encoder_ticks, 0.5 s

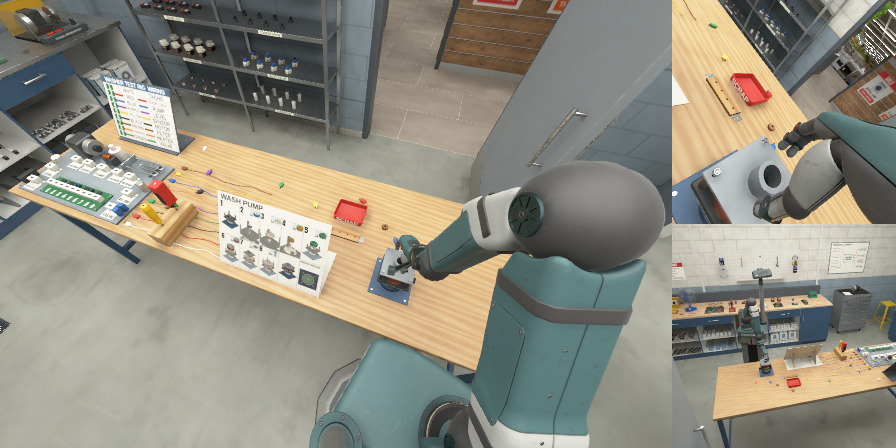R joints -33 31 137 -25 0, 414 248 185, 1 0 -100, 84 55 1, 67, tips 15 6 124, 24 87 126, 7 87 125. Torso joints 825. Base. Head 35 56. Camera -1 214 915, 46 32 -83, 57 -82 0
1672,2398,3609,1759,2048,67,15,6,124,24,87,126,7,87,125,825,0,0,2048,2447,2685

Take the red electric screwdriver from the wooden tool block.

1672,2228,3571,1973,2048,67,15,6,124,24,87,126,7,88,125,825,0,0,2048,2446,2684
